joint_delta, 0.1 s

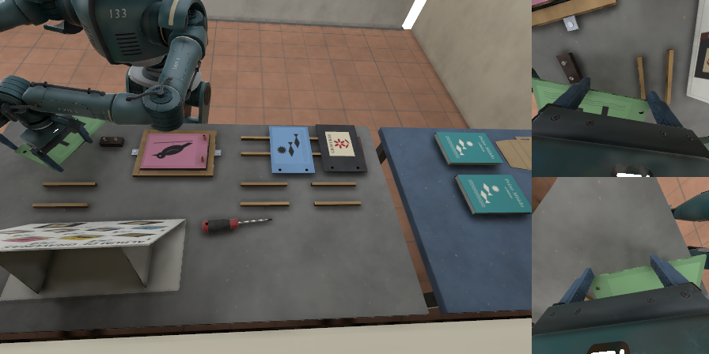R joints 80 41 -74 111 86 -102 -13, 420 -151 963, 0 -1 -100, -99 13 0, 100. L joints 87 15 -83 92 87 -97 -21, 445 10 961, 0 1 -100, 99 -13 0, 101. Torso joints 372. Base. Camera 733 610 1583, -52 -8 -85, -26 96 7

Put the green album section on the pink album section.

R499499500499503509479499 L497499503506500508530499 T502 B500500500
